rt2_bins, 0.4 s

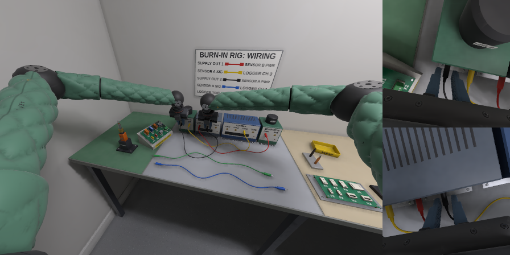R 869 89 86, 34 0 -94, -2 -100 0, 21. L 869 268 87, 34 0 -94, 0 -100 0, 21. Base. Camera 153 25 541, 81 20 -54, 24 -97 0

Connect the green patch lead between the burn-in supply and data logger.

0 80 75 142 128 128 55 206 81 138 142 128 127 189 206 128 128 128
